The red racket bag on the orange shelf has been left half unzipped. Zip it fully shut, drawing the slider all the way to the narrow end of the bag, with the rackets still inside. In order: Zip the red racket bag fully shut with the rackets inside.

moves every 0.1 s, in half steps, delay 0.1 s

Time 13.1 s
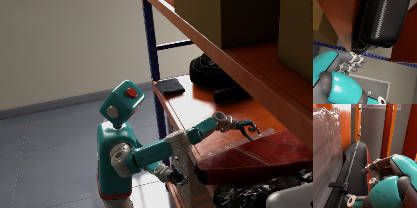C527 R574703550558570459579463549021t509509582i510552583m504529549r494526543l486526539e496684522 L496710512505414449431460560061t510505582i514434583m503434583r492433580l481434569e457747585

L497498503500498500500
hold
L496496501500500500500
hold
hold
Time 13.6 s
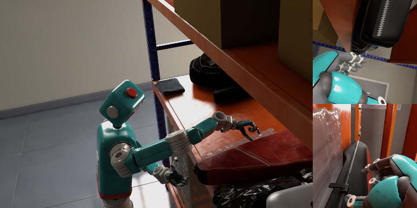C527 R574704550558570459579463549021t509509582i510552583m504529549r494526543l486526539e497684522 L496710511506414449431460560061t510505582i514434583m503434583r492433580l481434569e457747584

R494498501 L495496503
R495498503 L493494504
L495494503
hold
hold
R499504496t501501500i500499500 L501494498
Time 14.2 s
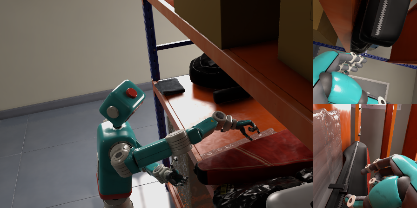C527 R574704551558570459579463549021t509509582i510552583m504529549r494526543l486526539e497684523 L496710512506414449431460560061t510505582i514434583m503434583r492433580l481434569e456747584

R504512493 L507490494e525484500
R512520489t501508499i501493499m500500499 L517488492e537474501
R517526486t500503500i500497500 L523488493e541470501
R517526484t500507499i500493499 L522488497e535470502
R515524486500502498500t499499500i499501500 L518492500e530474505
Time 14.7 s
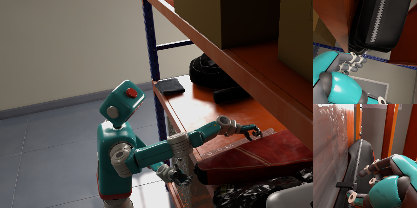C527 R578708548558570459579463549014t510514582i511548582m504529549r494526543l486526539e497687524 L500708509506414449431460560061t510505582i514434583m503434583r492433580l481434569e462743584

R512520489 L511494502
R506516490t500498500m500500501 L505496503
R500510492
R499506494 L497498503
hold
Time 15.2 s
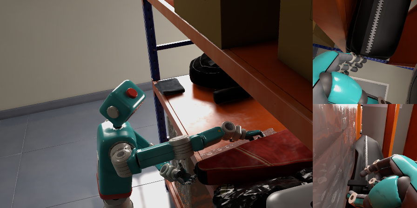C527 R582713545558570458579463548015t510514582i510548582m504529549r494526543l486526539e498693527 L503707510506414449431460560061t510505582i514434583m503434583r492433580l481434569e466739584

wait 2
Rt499504500i500496500
hold
Rt499504500
Rt500504500i500496500
Rt500504500
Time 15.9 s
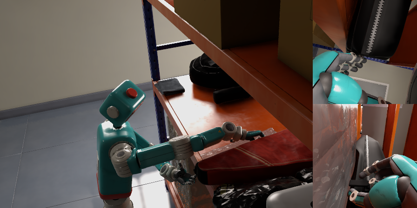C527 R582713545558570458579463548010t510517582i510545582m504529549r494526543l486526539e498694528 L503707510506414449431460560061t510505582i514434583m503434583r492433580l481434569e466739585

Ri500496500
Rt500503500i501496500
Rt500503500i501496500
Rt500504500i501496500
Rt500504500i500496500
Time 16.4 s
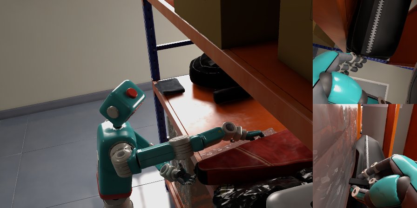C527 R582713545558570458579463548002t510522582i511539583m504529549r494526543l486526539e498694528 L503707510506414449431460560061t510505582i514434583m503434583r492433580l481434569e466739585

Rt500504500i500496500
Rt500504500i500496500
Rt499504500i500497500
Rt500504498i501495498
Rt502512494i503486493m500500498r500500499l500500499
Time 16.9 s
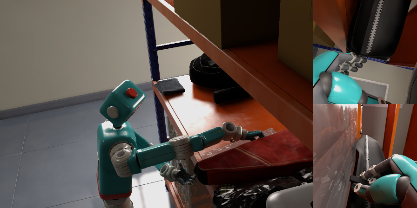C527 R582713545558570458579463548000t510526583i510537584m504529549r494526543l486526539e498694528 L503707510506414449431460560061t510505582i514434583m503434583r492433580l481434569e466739585

Rt503519490i504480488r500500498l500500498
Rt503519490i504482489m500500498
Ri504483490m500500498r500500498l500500498
Rm500500498r500500498
Rt503515493i503486493m500500498l500500498
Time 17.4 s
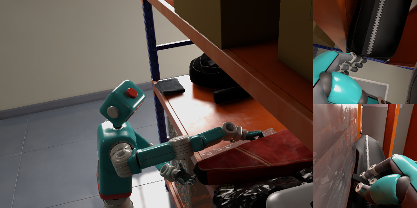C527 R582713545558570458579463548000t509529581i511533581m504529547r494526541l486526537e498694528 L503707510506414449431460560061t510505582i514434583m503434583r492433580l481434569e466739585

Rt503508497i502492497m500500498r500500498
Rt502506498i501494498m500500498
Ri500493497m500500498r500500498l500501499
Rm500500498r500501499
hold
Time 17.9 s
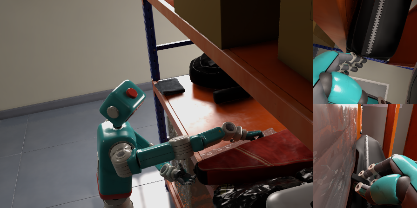C527 R582713545558570458579463548000t509528581i512534582m504529544r494526539l486526535e498694528 L503707510506414449431460560061t510505582i514434583m503434583r492433580l481434569e466739585

Rm500501499l500501499
R487498499498500500500t502509496i502491496r500501499
R479498497t502510496
R465498492497502505500m500500499
R447498486496504511500i498490495
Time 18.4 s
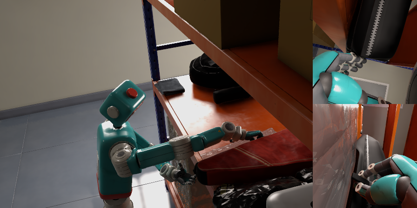C527 R581713545558570458579464549000t510529581i515533582m504530542r494528537l486528534e498692526 L503707510506414449431460560061t510505582i513434583m503434583r492433580l481434569e466739585

R434496481495506514500t502511495i498487493e485458446 L497496503i501499500
R423496477493508516500t502513494i498485492e481460447
R416498475492508518500t503516492i500483490e480468449
R416498475492508518500t503517491i502482489e479474454 Le509490504
R418498476492508518500t504517491 Li502498499
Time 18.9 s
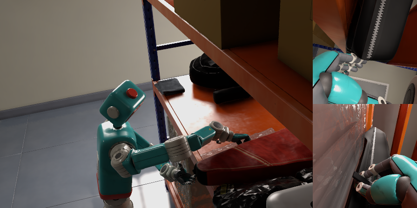C527 R565713539546574451586476545000t508529580i512533582m504530541r494528537l486528534e494682510 L503707510506414449431460560061t510505582i513435583m503434583r492433580l481434569e466740585

R420498476492508518500i504482489
R420498476492508518500t506519489i504481487 Li502497499
R420498474492508518500t506520488i504480486 Li501496499
R420498474492508518500i504481488e475484471 Li501496499
R420498474492508518500t507517490i504483489
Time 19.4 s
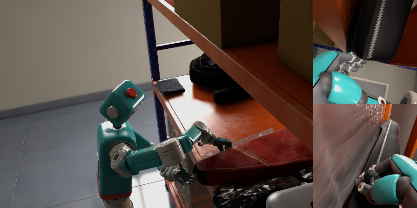C527 R543713531530576443592494540000t506532579i512530580m504530541r494528537l486528534e488677499 L503707510506414449431460560061t510505582i514435583m503434583r492433580l481434569e467739585

R420498476492508518500t505512493i501492495 Li502496499
R420498476492508518500t505514491i502490493e482506469
R422498475492508518500e485510471
R422498475492508518500t505513492
R429498478493506516500
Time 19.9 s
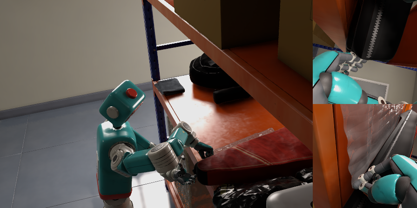C527 R523713523513575436594512533000t508536577i513525578m504530541r494528537l486528534e482676491 L503707510506414449431460560061t510505582i514434583m503434583r492433580l481434569e467739585

R443498483495504514500 Li501496499
R458498487496504509500
R472498494497504507500
R483498498 Li500496499
hold
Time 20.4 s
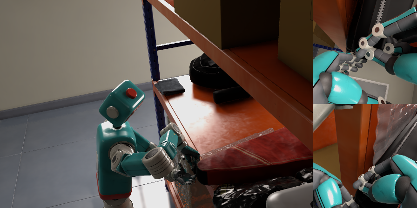C527 R509713518502573432593523528000t508536577i513525578m504530541r494528537l486528534e478677486 L503707510506414449431460560061t510505582i514434583m503434583r492433580l481434569e467739585

hold
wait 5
Li502496498
hold
hold
Ri502491494
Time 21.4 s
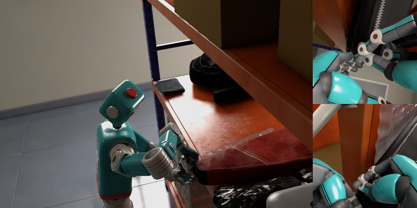C527 R508713518501573432593524527000t508536577i513525578m504530541r494528537l486528534e478677486 L503707510506414449431460560061t510505582i514434583m503434583r492433580l481434569e467739585

hold
hold
Li502495499
hold
Li502495499
hold
hold
hold
hold
hold
Rt506513492i502492495
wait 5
Rt505512493 Li501496499
hold
hold
Rt505513492 Li502497499
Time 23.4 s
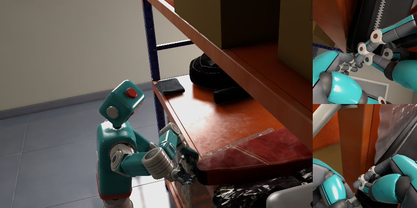C527 R508713518501573432593524527000t508536578i513525578m504530541r494528537l486528534e478677486 L503707510506414449431460560062t510505582i514433583m503434583r492433580l481434569e467739585

Rt505513491
Ri502492495
hold
hold
hold
Rt506513491i502493496
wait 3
Li502497498
hold
hold
